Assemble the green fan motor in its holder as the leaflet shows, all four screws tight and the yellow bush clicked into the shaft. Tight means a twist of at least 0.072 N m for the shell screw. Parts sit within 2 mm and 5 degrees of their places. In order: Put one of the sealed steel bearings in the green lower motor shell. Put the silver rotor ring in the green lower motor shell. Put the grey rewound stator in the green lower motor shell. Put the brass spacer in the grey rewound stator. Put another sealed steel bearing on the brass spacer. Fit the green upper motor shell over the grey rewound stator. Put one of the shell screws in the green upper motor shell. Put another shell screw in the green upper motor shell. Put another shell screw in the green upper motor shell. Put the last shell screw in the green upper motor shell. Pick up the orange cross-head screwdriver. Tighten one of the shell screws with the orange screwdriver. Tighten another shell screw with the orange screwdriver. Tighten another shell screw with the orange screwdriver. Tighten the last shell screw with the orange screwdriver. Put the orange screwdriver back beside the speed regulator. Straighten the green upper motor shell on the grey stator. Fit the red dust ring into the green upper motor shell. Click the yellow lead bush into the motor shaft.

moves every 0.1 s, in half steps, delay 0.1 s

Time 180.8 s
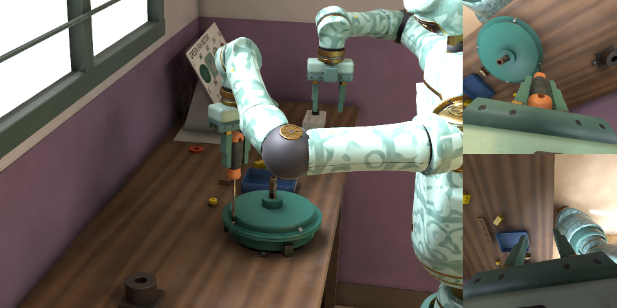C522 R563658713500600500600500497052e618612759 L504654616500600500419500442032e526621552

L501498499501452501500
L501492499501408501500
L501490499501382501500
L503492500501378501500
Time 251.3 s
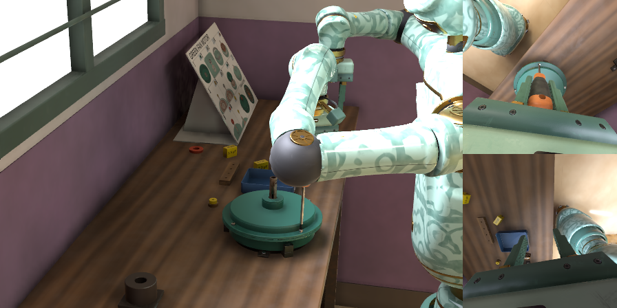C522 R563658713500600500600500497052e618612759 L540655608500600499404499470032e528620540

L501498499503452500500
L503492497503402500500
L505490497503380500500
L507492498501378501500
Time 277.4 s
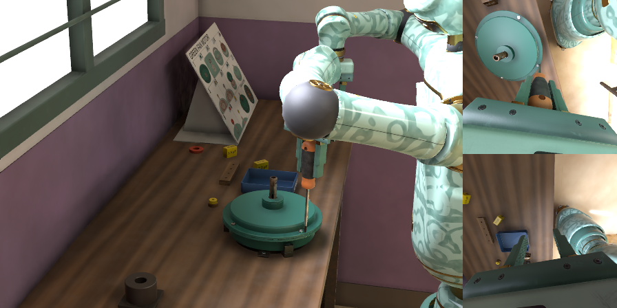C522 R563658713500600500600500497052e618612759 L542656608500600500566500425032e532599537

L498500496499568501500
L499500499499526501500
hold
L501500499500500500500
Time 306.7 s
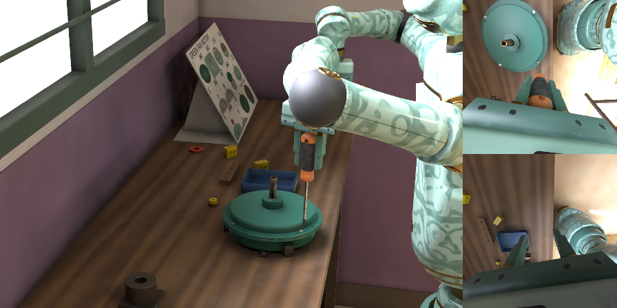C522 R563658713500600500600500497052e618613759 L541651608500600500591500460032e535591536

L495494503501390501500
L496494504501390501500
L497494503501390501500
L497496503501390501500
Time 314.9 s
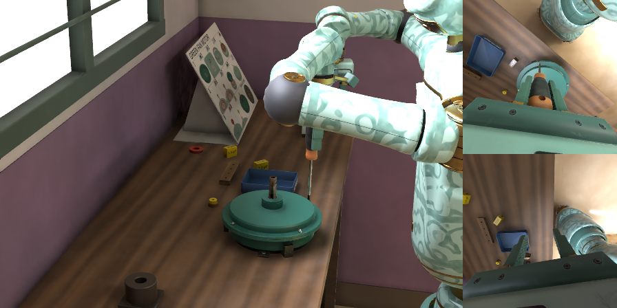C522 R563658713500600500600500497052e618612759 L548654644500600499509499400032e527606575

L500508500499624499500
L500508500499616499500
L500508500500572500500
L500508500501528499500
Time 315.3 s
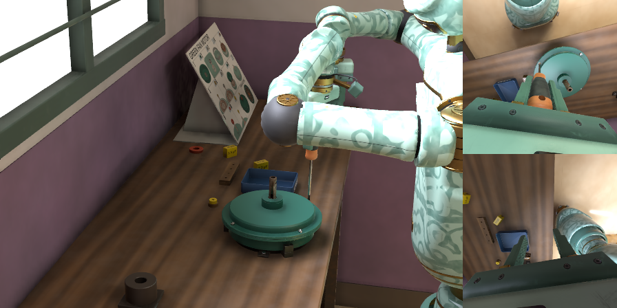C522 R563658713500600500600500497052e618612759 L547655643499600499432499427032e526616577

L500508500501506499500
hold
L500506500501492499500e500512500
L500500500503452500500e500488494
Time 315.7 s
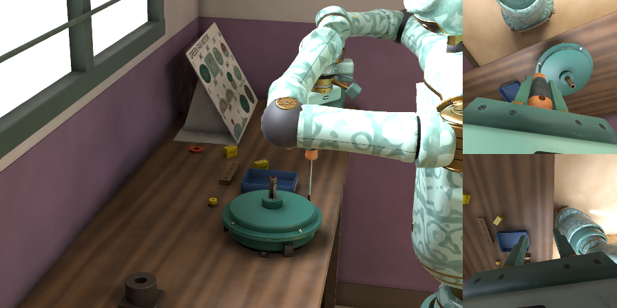C522 R563658713500600500600500497052e618612759 L547655643500600499428499430032e526618578

L500492500503408500500
L501492499503384500500e502442489
L503492500501380501500e505440491
L501496499501382501500e506446490
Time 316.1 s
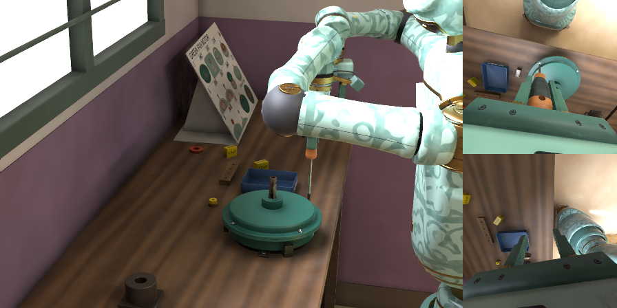C522 R563658713500600500600500497052e618612759 L547654644500600500487500401032e526611576

L500496500503380500500
L501498499503380500500
L500498500501378501500
L501498501501380501500
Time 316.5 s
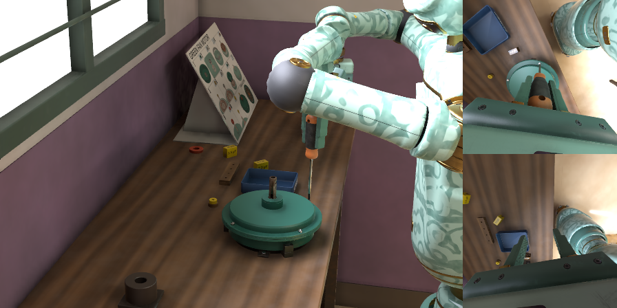C522 R563658713500600500600500497052e618612759 L548654644500600500568500427032e528599574

L501498501504382501500
L501498499504382501500
L500498497503380500500
L500498500503382500500
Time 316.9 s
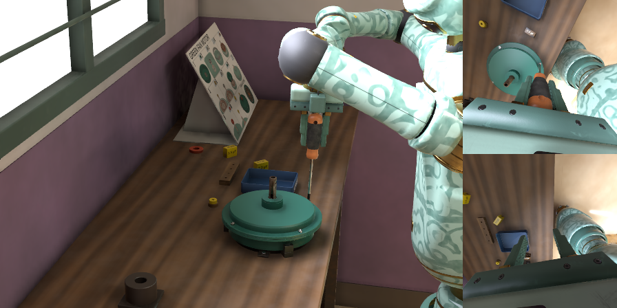C522 R563658713500600500600500497052e618612759 L548654644500600500600500505032e533586574

L500500500501386501500
L500506500501410501500
L500510500503438500500
L499510499500464500500
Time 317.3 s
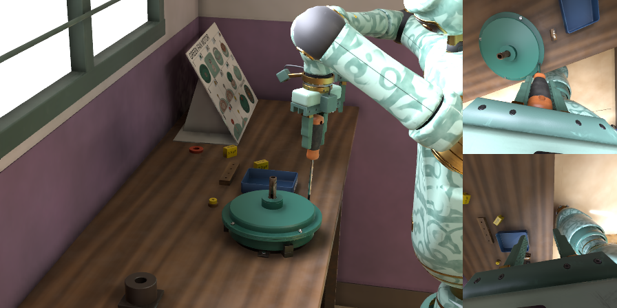C522 R563658713500600500600500497052e618612759 L548654644500600500570500571032e539576576

L500510500500484500500
L500508500500508500500
L501508499500536500500
L501508499500576500500
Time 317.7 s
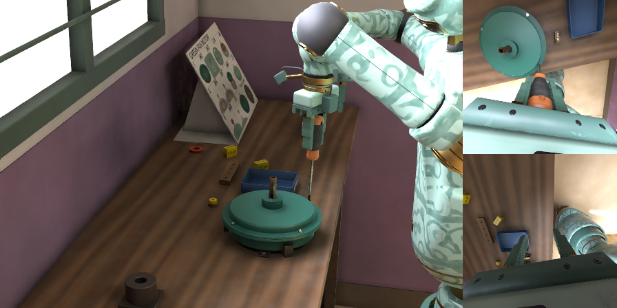C522 R563658713500600500600500497052e618612759 L548655644500600500566500575032e540575577

L501508499499608499500
L501508499497620497500
L501508499497626497500
L501508499499626499500
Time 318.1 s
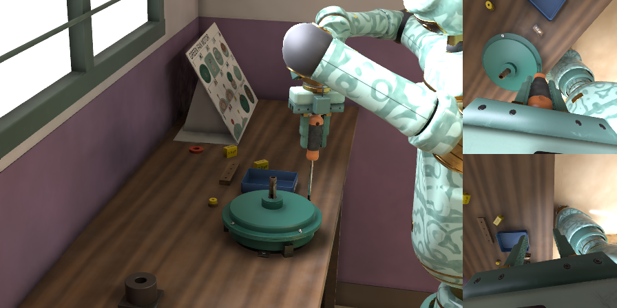C522 R563658713500600500600500497052e618612759 L548655644500600500599500511032e534583575

L500508497499626499500
L500508497499626499500
L500508497497628497500
L500508500497626497500e482572505
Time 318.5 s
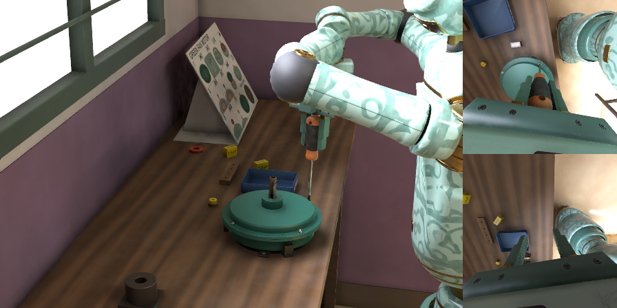C522 R563658713500600500600500497052e618612759 L548655644500600500569500428032e529595574

L500508500499624499500e485572505
L500508500499626499500e489570506
L499508499499626499500e492570506
L499508499499626499500e495568509
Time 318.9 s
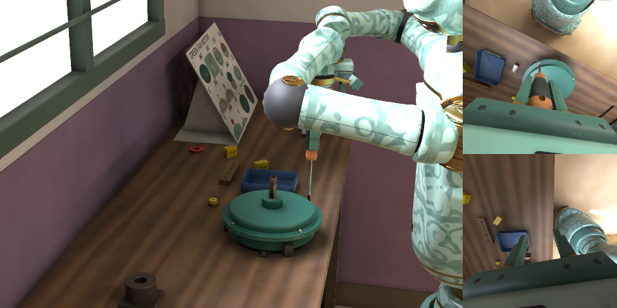C522 R563658713500600500600500497052e618612759 L547655644500600499487499401032e527607576

L500508500499618499500e498564509
L500508500499574499500
L500508500501532499500
L499508499501508499500
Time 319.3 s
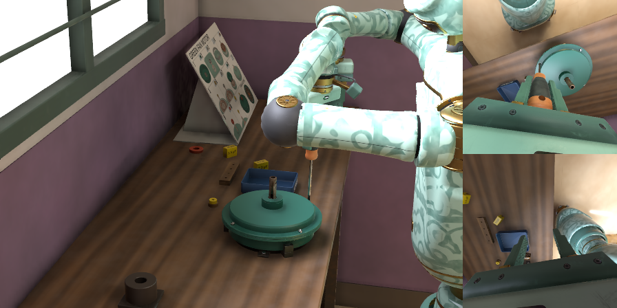C522 R563658713500600500600500497052e618612759 L547655644499600499429499429032e526617578

hold
L500506500501494499500
L500500500501452499500
L501492499503408500500
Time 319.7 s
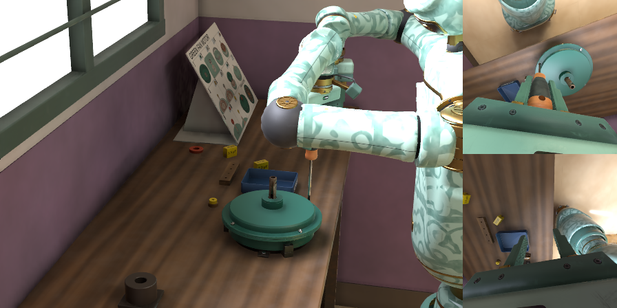C522 R563658713500600500600500497052e618612759 L547655644500600500433500426032e526617577

L501492499503386500500e502444486
L503492500501382501500e505444491
L501496499501382501500e508446494
L500498500503380500500
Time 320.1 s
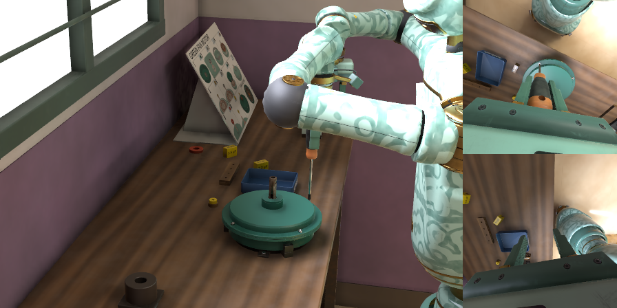C522 R563658713500600500600500497052e618613759 L548654644500600500508500400032e527607575

L500498500503380500500
L501498499503380500500
L503498500501382501500
L500498500501380501500
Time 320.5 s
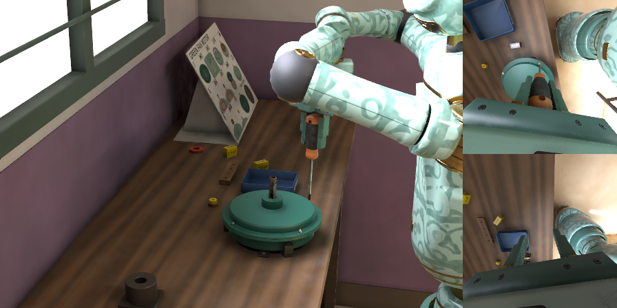C522 R563658713500600500600500497052e618612759 L548654644500600500582500443032e529595574

L500496500501382501500
L500496500504382501500
L500498500504380501500
L500502500503386500500
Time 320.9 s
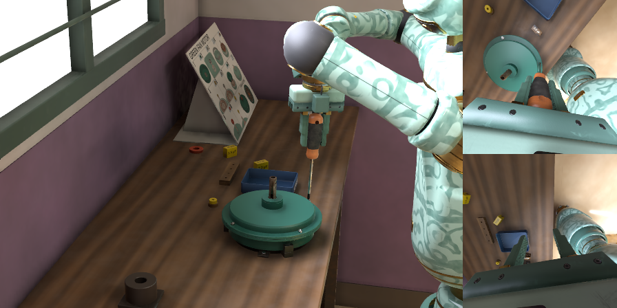C522 R563658713500600500600500497052e618612759 L548654644500600500596500527032e535582575

L500506500501410501500
L500510500501440501500
L500510500501464501500
L499508499500482500500
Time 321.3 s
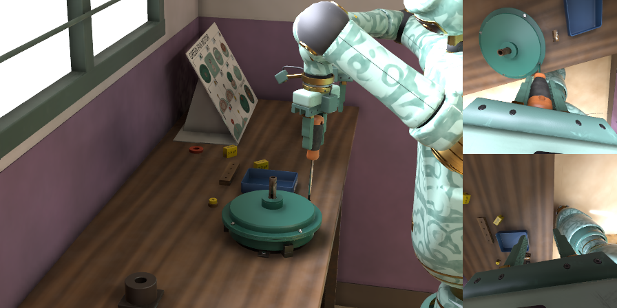C522 R563658713500600500600500497052e618612759 L548654644500600500565500576032e540574577

L499508499500508500500
L500508500500536500500
L501508499500576500500
L501508499499608499500
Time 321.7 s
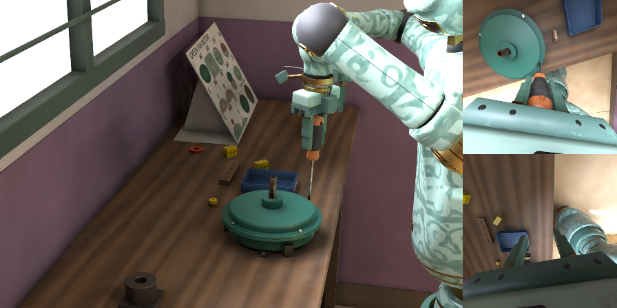C522 R563658713500600500600500497052e618612759 L548655644500600500574500568032e540575577

L500508500499622499500
L501508499499626499500
L501508499499626499500
L501508499499626499500
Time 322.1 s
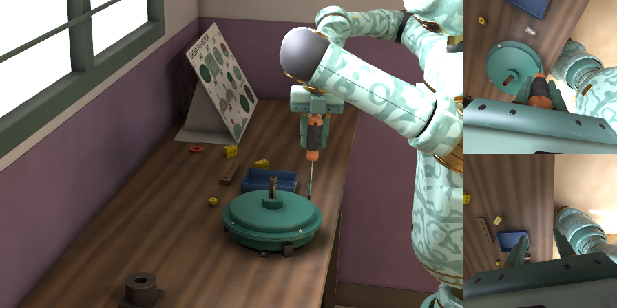C522 R563658713500600500600500497052e618612759 L548655644500600500599500488032e533585575

L499508499497626497500
L499508499497626497500
L500508497499626499500
L501508499499626499500e483572501
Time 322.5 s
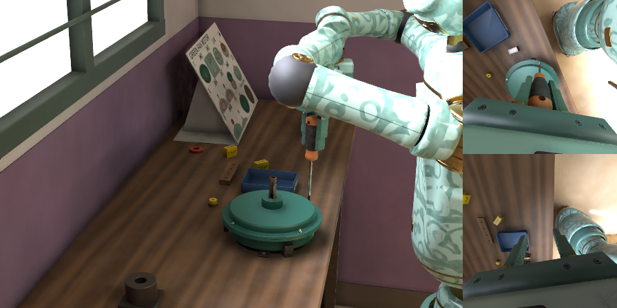C522 R563658713500600500600500497052e618612759 L548655644500600499552500415032e529597575

L500508500497626497500e486574506
L500508500497626497500e491570508
L499508499498626496500e493568507
L499508499500616497500e498562509
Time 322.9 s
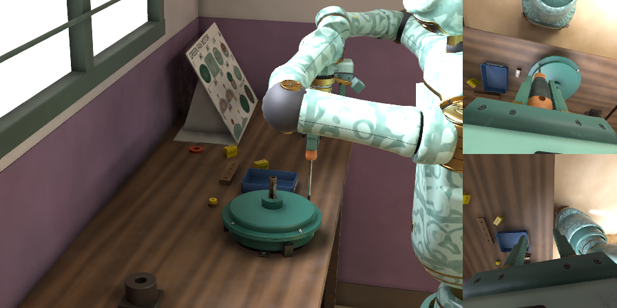C522 R563658713500600500600500497052e618613759 L547655644499600499465499406032e526609576

L500508500499576499500e499544504
hold
hold
L499508499501502499500
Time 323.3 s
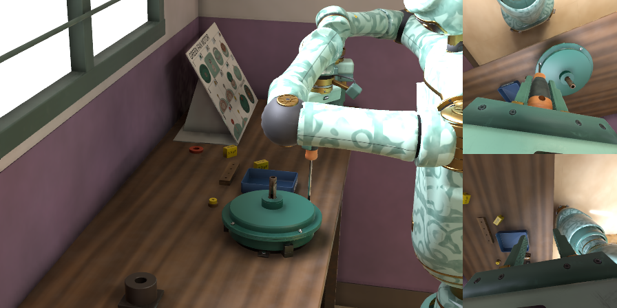C522 R563658713500600500600500497052e618612759 L547655644499600499429499430032e526617578

L499506499501494499500
L500500500501454499500
L501494499503410500500
L501492499503386500500
